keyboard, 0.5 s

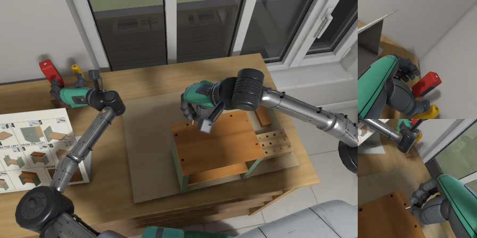R 46 565 335, 1 100 -1, -74 1 67, 1, tips 15 39 124, 24 55 125, 6 53 125, -10 40 64, -21 39 58. L -372 647 529, -46 25 86, 88 0 47, 54, tips 15 -12 124, 21 -81 126, 4 -82 126, -13 -82 122, -28 -84 110. Base. Camera 880, 1 87 50, 100 -1 0

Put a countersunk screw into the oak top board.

R> a40 f27 s10 x1 L> x1
